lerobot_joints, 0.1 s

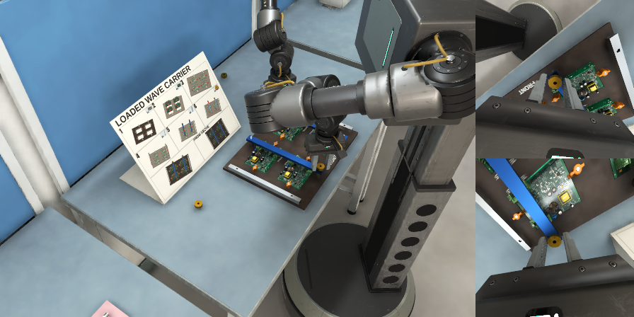R joints 76 40 -125 123 -57 -32 -138, 326 -278 62, 0 0 -100, 82 57 0, 32. L joints 69 -13 -123 117 -74 -31 138, 216 12 62, -1 0 -100, 99 11 -1, 32. Torso joints 919. Base. Camera 476 909 1049, 0 -69 -73, -100 1 -1
{"right_j1.pos": 75.6, "right_j2.pos": 40.2, "right_j3.pos": -124.7, "right_j4.pos": 123.3, "right_j5.pos": -56.5, "right_j6.pos": -32.5, "right_j7.pos": -138.4, "right_grip.pos": 29, "left_j1.pos": 68.6, "left_j2.pos": -13.2, "left_j3.pos": -123.1, "left_j4.pos": 117.1, "left_j5.pos": -74.0, "left_j6.pos": -30.9, "left_j7.pos": 138.4, "left_grip.pos": 29, "t1.pos": 919.0, "forward.pos": 0.0, "left.pos": 0.0, "turn_left.pos": 0.0}

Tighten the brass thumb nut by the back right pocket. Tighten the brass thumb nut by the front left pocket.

{"right_j1.pos": 75.8, "right_j2.pos": 40.1, "right_j3.pos": -125.0, "right_j4.pos": 123.2, "right_j5.pos": -56.2, "right_j6.pos": -32.4, "right_j7.pos": -146.5, "right_grip.pos": 0, "left_j1.pos": 68.5, "left_j2.pos": -13.1, "left_j3.pos": -123.0, "left_j4.pos": 117.0, "left_j5.pos": -74.2, "left_j6.pos": -31.0, "left_j7.pos": 146.3, "left_grip.pos": 0, "t1.pos": 918.9, "forward.pos": 0.0, "left.pos": 0.0, "turn_left.pos": 0.0}
